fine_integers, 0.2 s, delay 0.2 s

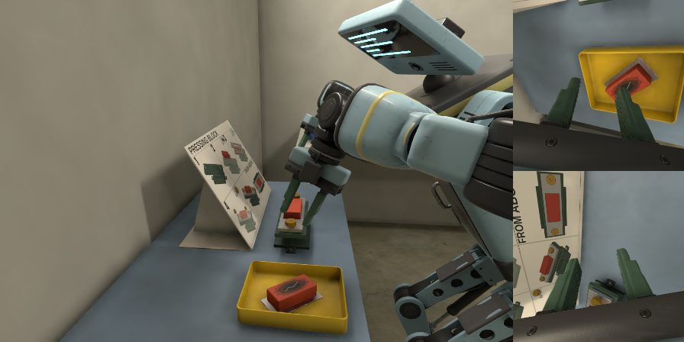R 476 -106 960, 45 16 -88, -79 -39 -48, 42. L 454 328 954, 40 10 -91, -88 32 -35, 42. Base. Camera 387 916 1229, 23 -93 -30, -97 -23 -3
47581,-10598,95978,-23006,14452,-4238,4220,45418,32771,95417,-16141,22127,-2152,4218,0,0,0

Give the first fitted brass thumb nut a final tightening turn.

47592,-10603,95984,-23009,14458,-4245,4220,44836,35036,95887,-15658,21465,-2356,4218,-1,-3,0
